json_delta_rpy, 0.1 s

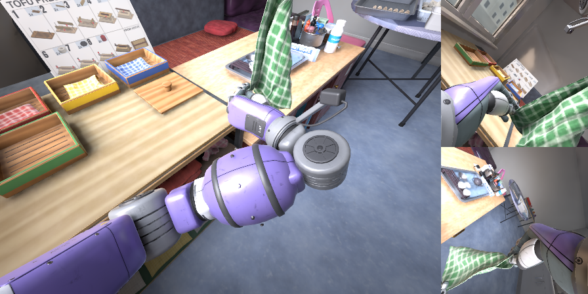R 604 -102 377, -30 -41 -86, 72 -69 7, 0, tips 17 46 123, 22 54 127, 5 43 123, -12 47 122. L 561 -60 196, 98 -11 -17, -11 -99 0, 0, tips 9 -54 121, 22 -50 125, 1 -57 130, -13 -47 121. Base. Head 0 50. Camera 196 0 436, 64 0 -77, 0 -100 0

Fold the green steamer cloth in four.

{}
